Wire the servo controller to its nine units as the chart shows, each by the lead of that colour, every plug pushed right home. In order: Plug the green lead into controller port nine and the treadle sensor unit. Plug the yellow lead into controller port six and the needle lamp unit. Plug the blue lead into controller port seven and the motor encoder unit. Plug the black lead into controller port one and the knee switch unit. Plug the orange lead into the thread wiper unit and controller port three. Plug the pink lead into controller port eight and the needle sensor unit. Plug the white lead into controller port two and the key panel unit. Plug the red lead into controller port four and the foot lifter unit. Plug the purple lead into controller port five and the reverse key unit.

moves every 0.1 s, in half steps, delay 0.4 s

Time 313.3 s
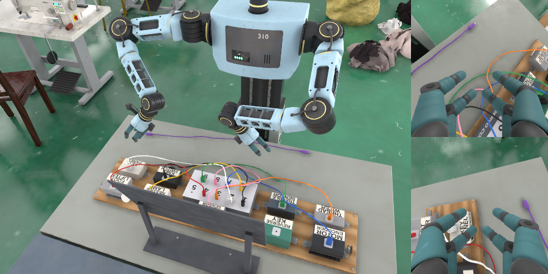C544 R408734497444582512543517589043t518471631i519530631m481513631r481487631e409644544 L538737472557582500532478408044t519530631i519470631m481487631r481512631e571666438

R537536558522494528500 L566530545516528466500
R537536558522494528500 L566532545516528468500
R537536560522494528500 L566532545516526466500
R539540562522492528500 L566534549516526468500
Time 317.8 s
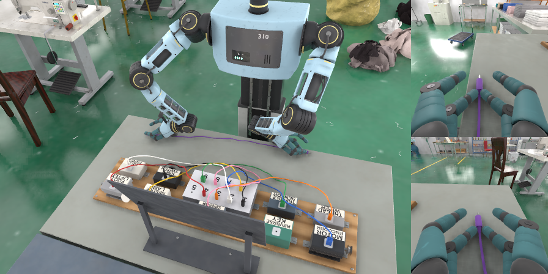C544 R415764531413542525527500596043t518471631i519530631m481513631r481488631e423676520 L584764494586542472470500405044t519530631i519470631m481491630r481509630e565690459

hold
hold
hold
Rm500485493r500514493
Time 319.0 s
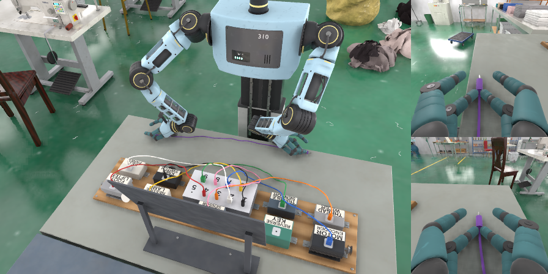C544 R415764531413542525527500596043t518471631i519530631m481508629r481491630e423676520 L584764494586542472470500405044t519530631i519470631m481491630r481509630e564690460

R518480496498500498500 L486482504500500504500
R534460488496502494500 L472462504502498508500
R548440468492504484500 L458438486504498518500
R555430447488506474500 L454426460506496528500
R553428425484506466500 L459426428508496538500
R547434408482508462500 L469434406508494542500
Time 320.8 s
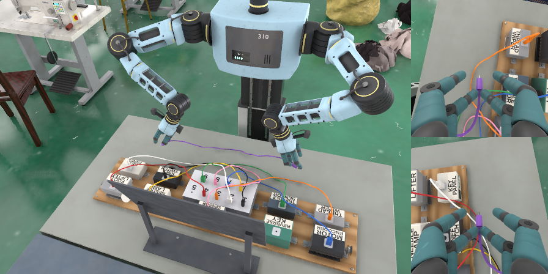C544 R440731483464593511542505591043t518471631i519530631m481508629r481491630e410647525 L563730445534593490481496402044t519530631i519470631m481491630r481509630e608641432

R543478390480508458500 L469478382506494544500
R545486390480508458500 L469486380508494544500
R547488388480508458500 L469490380508494544500
R547492390480508458500 L469492382506494546500
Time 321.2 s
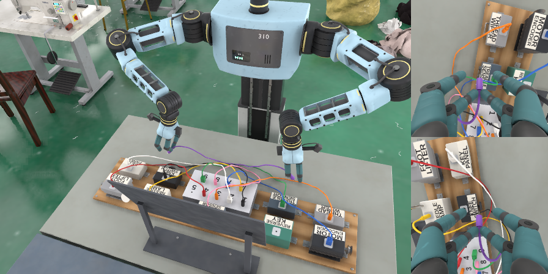C544 R448724465489599502547504588043t518471631i519530631m481508629r481491630e410644522 L557723425509600495485497401044t519530631i519470631m481491630r481509630e621636437

R545504400478508460500 L469502388506494546500
R541522418478508460500 L471520400506494544500
R532560458482508466500 L479558432506494536500
R520590492486506474500 L488592464504496528500
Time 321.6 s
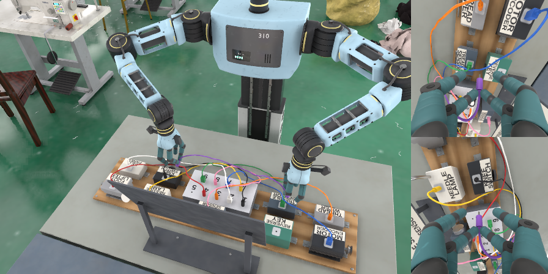C544 R456722445514599491552500585043t518471631i519530631m481508629r481491630e413645514 L551721404483598501489499401044t519530631i519470631m481491630r481509630e623638438

R512594516492504484500 L496596490
R506574520 L498576504500498508500
R504544516 L500544508
R502520510498502500500
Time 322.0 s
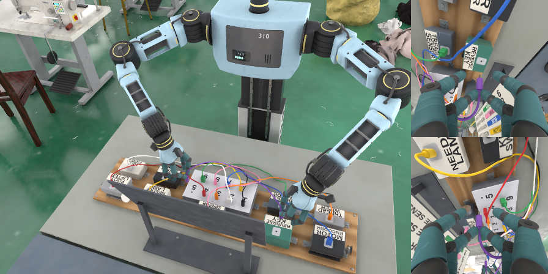C544 R463730434533592481555497583043t518471631i519530631m481508629r481491630e415652511 L546728389461592504492501400044t519530631i519470631m481491630r481509630e618647436

hold
hold
hold
hold
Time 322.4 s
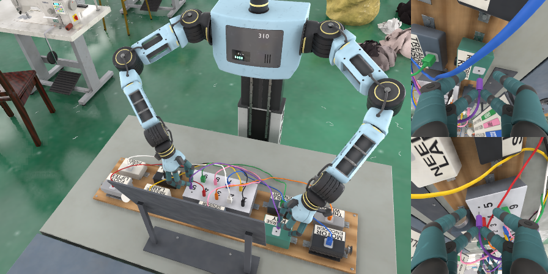C544 R464739437536591479556497583043t518471631i519530631m481508629r481491630e416656512 L546738389457590504492501400044t519530631i519470631m481491630r481509630e616652437

hold
L500500504
R498500502 L498500504
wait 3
R502504502498500500500 L498504504
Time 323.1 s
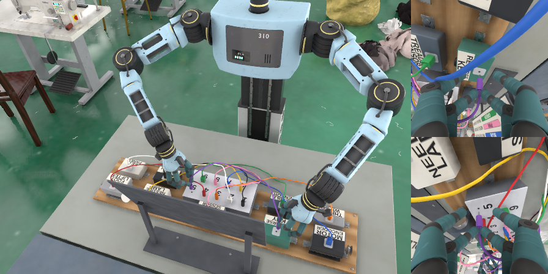C544 R464740437536591478556497583043t518471631i519530631m481508629r481491630e416656513 L546738389458590504493501400044t519530631i519470631m481491630r481509630e616653437

R504510502 L496512504
R504516502498498500500 L496516504502500500500
R502516502 L498516502
R502516502 L500516502
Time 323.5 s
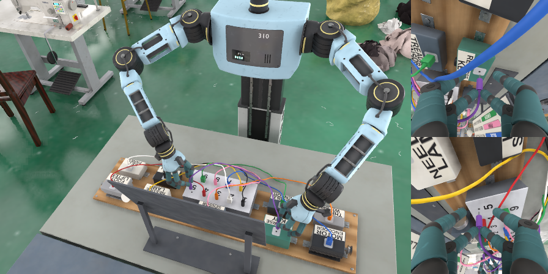C544 R463740437536591478556497583043t518471631i519530631m481508629r481491630e416657513 L546739389458590504493501400044t519530631i519470631m481491630r481509630e616653437

R502516502 L502516502
hold
R500508502
hold
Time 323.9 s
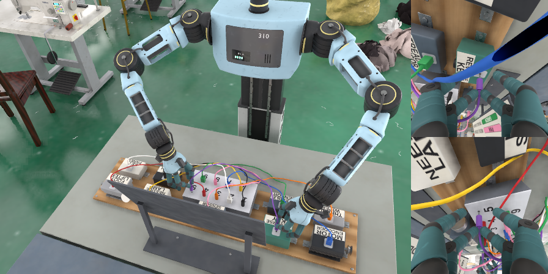C544 R464743437536591478556498583043t518471631i519530631m481508629r481491630e417658512 L545742390458590505493502400044t519530631i519470631m481491630r481509630e614655436

hold
R500504502
L500502502
hold
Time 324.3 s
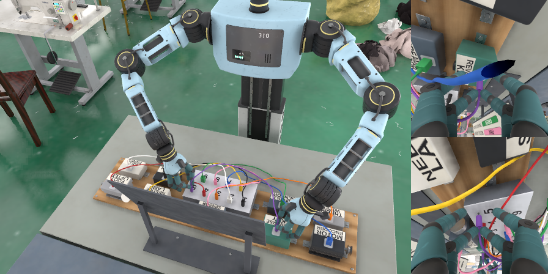C544 R464744437536590477556498583043t518471631i519530631m481508629r481491630e417659512 L545743390457590505493502400044t519530631i519470631m481491630r481509630e614655436

L500504502
R500504500 L500512502
R498510500 L500522502
R498514500 L502532502
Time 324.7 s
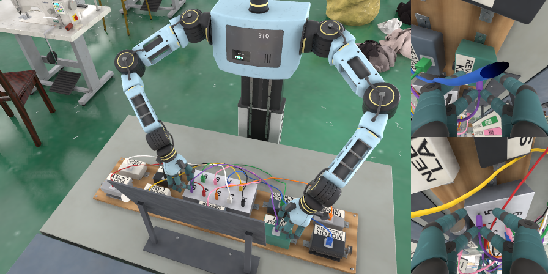C544 R464744437536590478556498583043t518471631i519530631m481508629r481491630e417659512 L545743390457590505493502400044t519530631i519470631m481491630r481509630e614655436

R498518502 L502534502
R500528500 L502530504
R502534500 L500522502500500498500
R502532500
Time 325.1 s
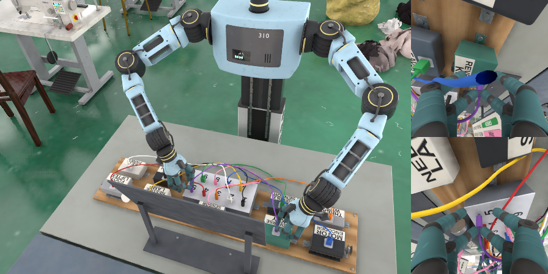C544 R464745437537590477556498583043t518471631i519530631m481508629r481491629e417659512 L545745390457590505493502400044t519530631i519470631m481491630r481509629e613657436

L500518502e492500494
Re502502490 L500508502
R502518500 L500498502
R502508500504500502500 L500498502
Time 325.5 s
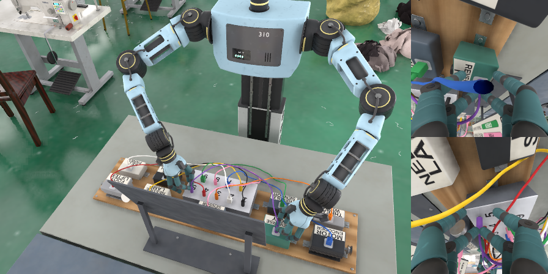C544 R464747437537590476556499583043t518471631i519530631m481507628r481492628e418660511 L545746390456590504493501400044t519530631i519470631m481491629r481509629e612658436

R502498500 L500498500
R504498500
R504498500
hold
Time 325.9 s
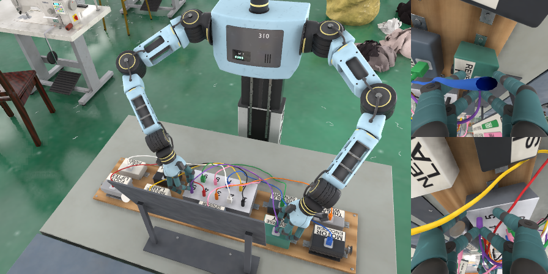C544 R463747437537590476556499583043t518471631i519530631m481507628r481493628e418660511 L545746390457590504493501400044t519530631i519470631m481492629r481510629e612657436

hold
R504496498
R502492498
R502496498
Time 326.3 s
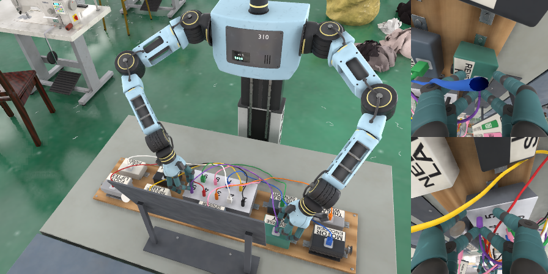C544 R463747437537590477556498583043t518471631i519530631m481508629r481493628e417659511 L545746390457590505493502400044t519530631i519470631m481491629r481509630e613656436

R504502498
R504516498
R504528500
R504530500
hold
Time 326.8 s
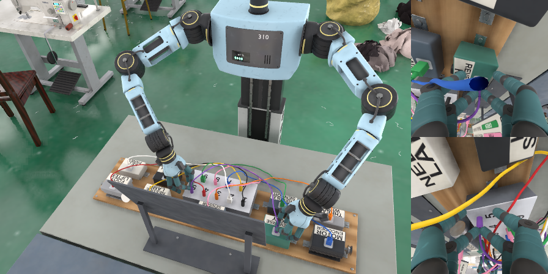C544 R463747437537590478556498583043t518471631i519530631m481508629r481494628e417659511 L545746390457590505493502400044t519530631i519470631m481491629r481509630e613656436

hold
R502524500
R502512500
R502498500
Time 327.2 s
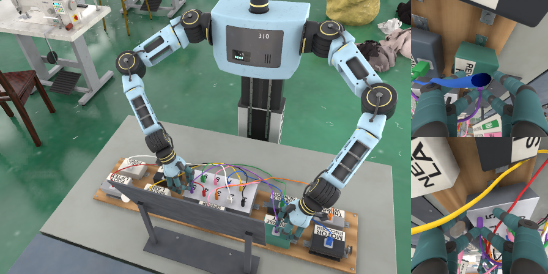C544 R463747436537590476556499583043t518471631i519530631m481508628r481494628e418660511 L545745390457590504493502400044t519530631i519470631m481492629r481510630e612656436

R504496500
hold
hold
hold
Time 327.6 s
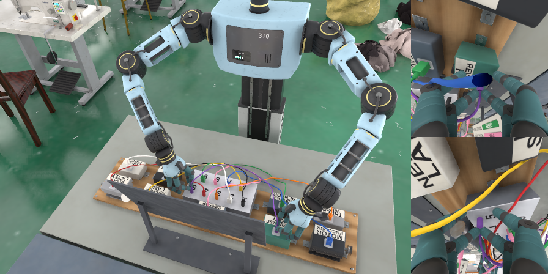C544 R463747436538589476556498583043t518471631i519530631m481508628r481494627e417660511 L545746390457590505493502400044t519530631i519470631m481492629r481510630e612656436

Rm500508499r500490501
Rm500507498r500491500
Rm500507498
Rm500508499r500492500
